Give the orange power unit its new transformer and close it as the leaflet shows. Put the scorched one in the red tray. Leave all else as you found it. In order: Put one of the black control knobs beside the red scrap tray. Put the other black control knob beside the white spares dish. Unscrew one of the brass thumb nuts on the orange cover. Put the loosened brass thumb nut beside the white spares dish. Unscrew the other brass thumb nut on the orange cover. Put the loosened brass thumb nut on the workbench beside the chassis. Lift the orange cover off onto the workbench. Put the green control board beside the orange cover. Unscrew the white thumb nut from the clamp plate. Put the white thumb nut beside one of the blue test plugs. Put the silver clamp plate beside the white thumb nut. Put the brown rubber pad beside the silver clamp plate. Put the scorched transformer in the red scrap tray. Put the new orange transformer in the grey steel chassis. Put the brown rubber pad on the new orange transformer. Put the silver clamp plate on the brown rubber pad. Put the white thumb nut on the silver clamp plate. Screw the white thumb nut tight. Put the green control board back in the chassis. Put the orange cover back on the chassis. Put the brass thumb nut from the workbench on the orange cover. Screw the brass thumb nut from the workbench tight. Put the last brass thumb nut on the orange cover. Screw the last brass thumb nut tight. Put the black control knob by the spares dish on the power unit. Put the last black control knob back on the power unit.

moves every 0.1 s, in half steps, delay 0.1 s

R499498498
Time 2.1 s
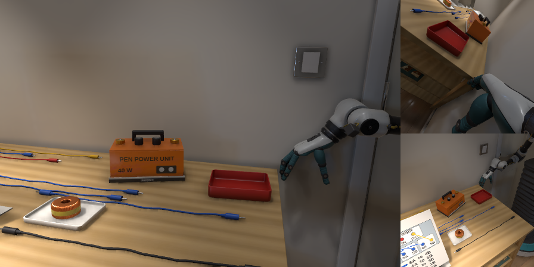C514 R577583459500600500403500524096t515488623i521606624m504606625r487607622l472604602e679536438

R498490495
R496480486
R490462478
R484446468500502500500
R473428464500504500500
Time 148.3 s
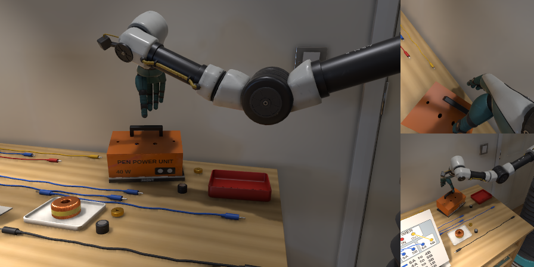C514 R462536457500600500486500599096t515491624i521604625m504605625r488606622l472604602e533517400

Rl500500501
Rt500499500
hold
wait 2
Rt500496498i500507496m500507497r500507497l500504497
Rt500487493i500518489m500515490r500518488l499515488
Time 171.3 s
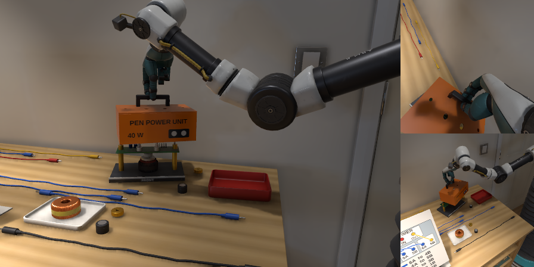C514 R468525454500600501461499592007t515535624i522558626m506557625r489543556l478542551e537521405

R542492413498434498500
R542494411498434498500t504541476
R542494411498434500500
R542496409498434500500
R542496409498434498500
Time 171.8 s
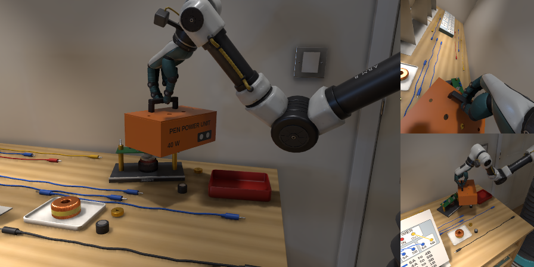C514 R477525433499600501419499559007t514535624i522557626m506558625r489543556l478542551e551533412

R542496411498434498500
R542494411498432498500
R540494412498434498500
R540496410498434498500
R540496410498434500500
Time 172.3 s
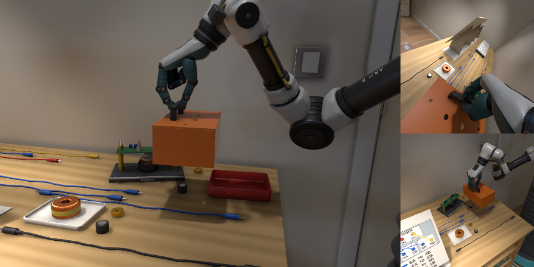C514 R487525413500600501400500507007t514535624i522557626m506558625r489543556l478542551e564535422

R540496410498434500500
R540494410498434498500
R540496410498434498500
R540500410498434498500
R538508412498434498500
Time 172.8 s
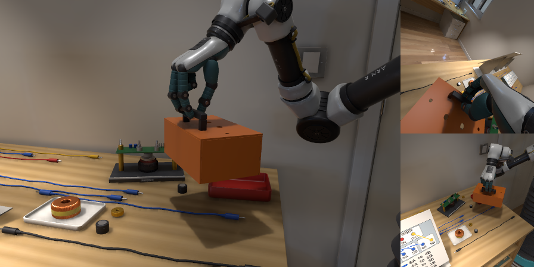C514 R497525392499600501411500454007t514535624i522557626m506558625r489543556l478542551e570532428

R536518414498434498500
R533534421498434500500
R530550429498434500500
R525564446498436498500
R517570461500440498500
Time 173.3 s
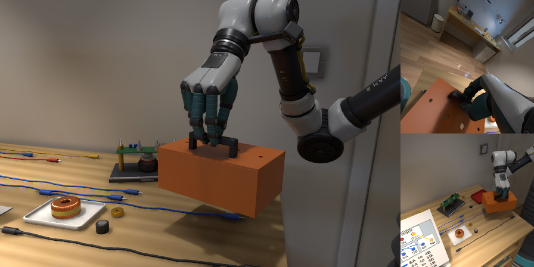C514 R506534373499600500449500414007t514535624i522557626m506558625r489543556l478542551e567541418

R511564478500450500500
R506550487500460500500
R503534495500476500500
R502524498502488500500
R502512498502496500500
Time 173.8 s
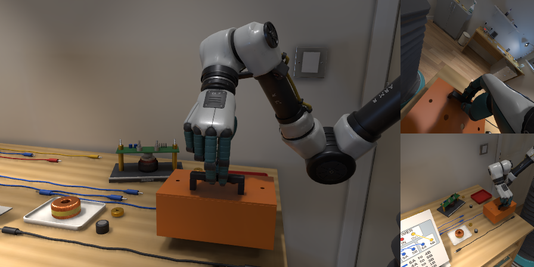C514 R507548370500600500481500402007t514535624i522557626m506558625r489543556l478542551e569549407

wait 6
R502496498
hold
hold
hold
hold
hold
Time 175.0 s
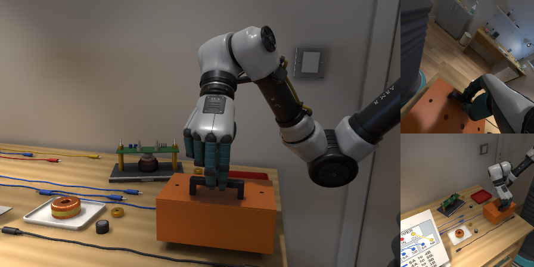C514 R507550370500600500482500402007t514535624i522557626m506558625r489543556l478542551e569550406

R502504498502504502500
R502514500502506502500
R502518498500506502500
R502516498t505540477m499479487
R502514498
R502510498502500500500
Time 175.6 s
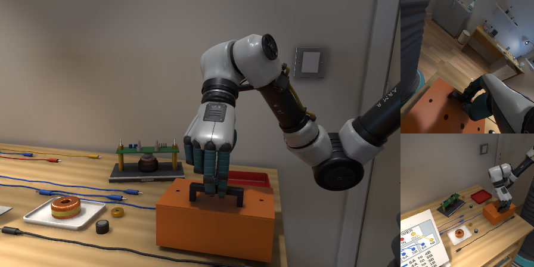C514 R507553370499600500479500402007t514535624i522557626m506558625r489543556l478542551e572552405

R502504498
hold
hold
R502496498
hold
hold
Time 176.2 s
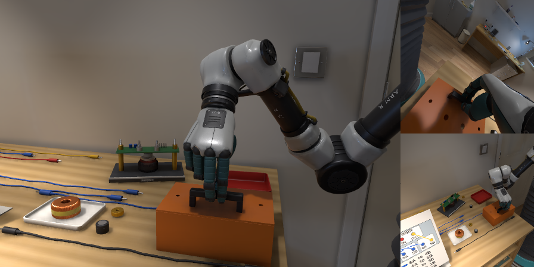C514 R507555370499600501478501402007t514535624i523557625m506557625r489543556l478542551e573553404

R502498498500500500500t502522491i499488495m499489494
Rt500501500i500499500m500499500
Rt500498500i499502500m500502500
Rt500497500i499504500m500504500
Rt500492500i500509500m500509500r500499502l500499501
Rt501492500i501509500m500509500r500500504l501498505
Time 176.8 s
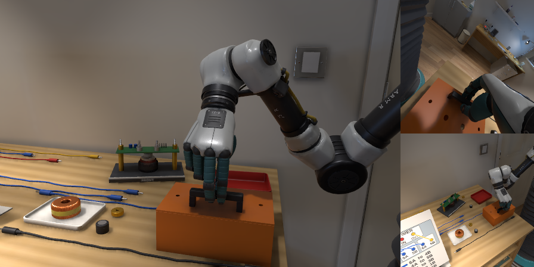C514 R507555370499600501479500402013t514532624i522560626m506560625r489543556l478542551e573553404

R502496498t501496500i501505500m500505500r500499504l500499503
Rl501499505
Rr501497504l501499504
Rr500498505
hold
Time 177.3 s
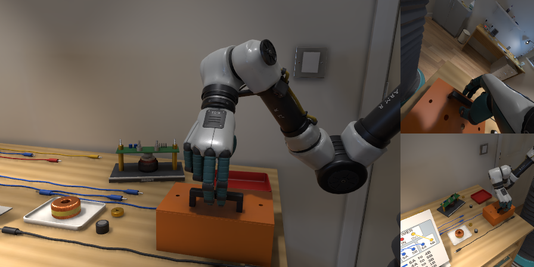C514 R507555370500600501478501402027t515526624i523567626m506568625r490541562l478540557e573553404

Rr500500502l500500501
Rl500500501
Rt500501500
hold
R502494498t500494500i500507500m500507500
R502484498t500481500i500519500m500518500
R500470500t500477500i500522500m500522500
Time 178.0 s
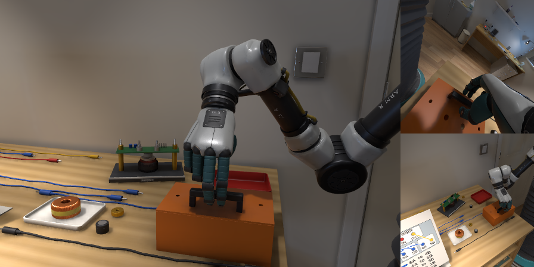C514 R507555370500600501478500402034t515523624i523571626m506572625r490540566l478539559e573553404

R495458509500506500500
R487452522500514500500t500492500
R472462557500528500500
R454478589500538500500
R445492611498546500500
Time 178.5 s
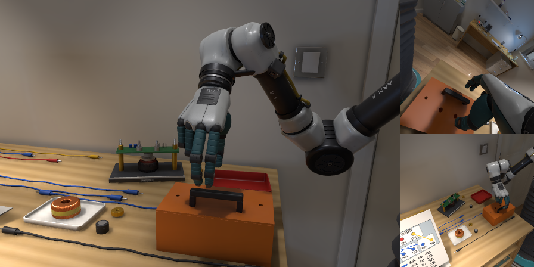C514 R503546377500600501467501406074t515502624i523591626m506591625r490540566l478539559e570547413

R442496615498548502500
R440496618500548502500
R440496618502548502500
R440496616500548500500
R440498616500548502500
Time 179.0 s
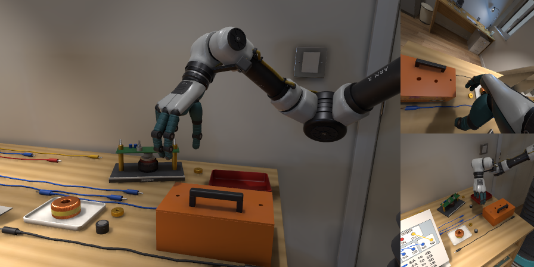C514 R489546406500600500433500426074t515502624i523591626m506591625r490540566l478539559e574532430

R440496618500548502500
R442498615502548502500
R440496616502550500500
R439498614502548500500
R443498611502546500500
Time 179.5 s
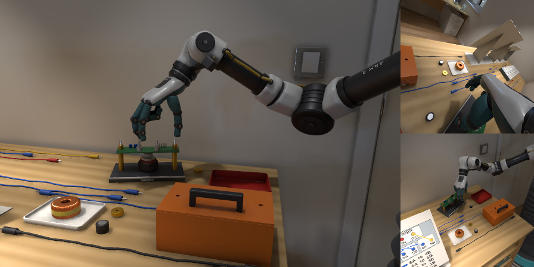C514 R473546435500600499409500459074t515502624i523591626m506591625r490540566l478539559e568528430

R449502598502542502500
R463504570502532502500
R478506542502520502500
R490504516502510500500
hold
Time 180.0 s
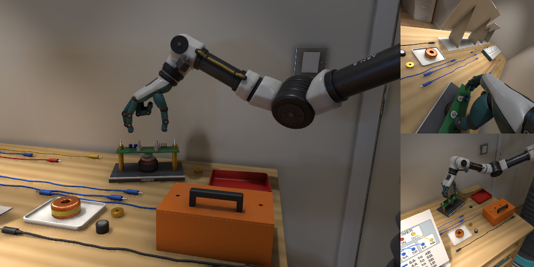C514 R463547454500600499401500485074t515502624i523591626m506591625r490540566l478539559e555523424

hold
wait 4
R504496497
hold
hold
hold
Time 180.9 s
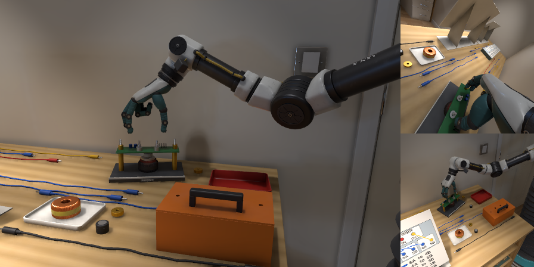C514 R463548454500600500401500486074t515502624i523591626m506591625r490540566l478539559e554523424

R506516499
R508536499
R508550499
R506548499
R504538497
R502526498
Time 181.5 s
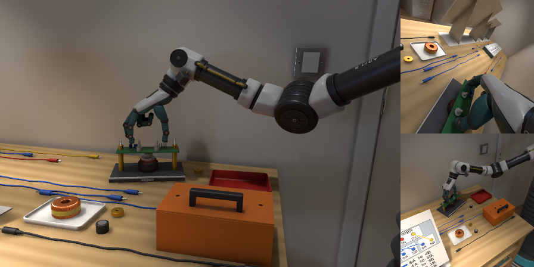C514 R464556454500600500401500486074t515502624i523591626m506591625r490540566l478539559e557526424

R502512498
hold
hold
Rt500507500i500495500m500494501
Rt500513500i500489500m500488501
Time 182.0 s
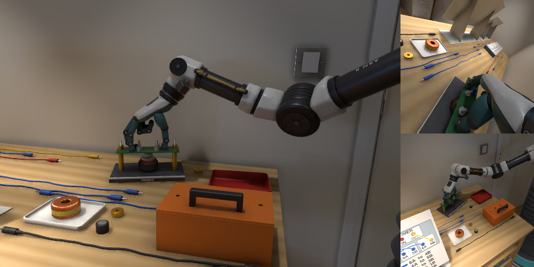C514 R464560454500600500401500486074t515502624i523591626m506591625r490540566l478539559e557527423

Ri500489500m500488500
Rt500502500i500501500m500500499
Rt500509500i499500500m500500499r500501498l501500498
Rt501516499i499496500m500497499r500500497
Rt501516499i499493500m500495500r500500497l501500497
